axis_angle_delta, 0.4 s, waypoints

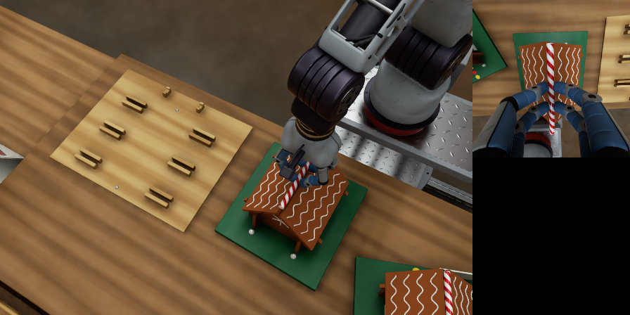R 646 -103 178, -1 0 -100, -4 -100 0, 5, tips 19 -10 146, 18 11 146, -18 10 146, -18 -10 147. Base. Camera 1021 -18 878, -42 -26 -87, -50 87 -1

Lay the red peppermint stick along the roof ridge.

position: -0.1 -0.1 -1.4; gripper: 0.0; thumb: 0.0 0.9 -0.3; index: 0.0 -1.3 -0.6; middle: 0.0 -1.4 -0.6; ring: 0.0 1.4 -0.6
base: 0.0 0.0 0.0
